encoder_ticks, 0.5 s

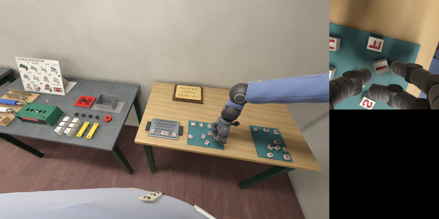R joints 96 31 -124 117 -61 -9 -28, 611 -141 48, -1 -1 -100, -94 -35 1, 12, tips 0 -30 176, 15 19 178, -15 -11 160. Torso joints 866. Base. Camera 129 21 797, 60 22 -77, 34 -94 0
3141,2405,640,3381,1355,1950,1724,12,0,-30,176,15,19,178,-15,-11,160,866,0,0,2048

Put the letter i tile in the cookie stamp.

3119,2402,635,3365,1365,1934,1711,12,0,-30,176,15,19,178,-15,-11,160,866,0,0,2048
